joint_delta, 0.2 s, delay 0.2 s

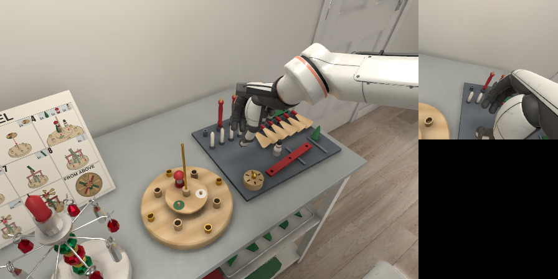R joints -7 -11 120 -30 40 40, 587 50 171, 11 18 -98, 90 -44 2, 39, tips 21 36 176, 34 96 177, 8 96 178, -14 57 94, -30 55 84. Torso joints 395. Base. Camera 188 417 644, 61 -40 -68, -55 -84 1

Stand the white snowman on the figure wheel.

R486515493320605728501t500500500m500499500r500500500l500500500 B500500500
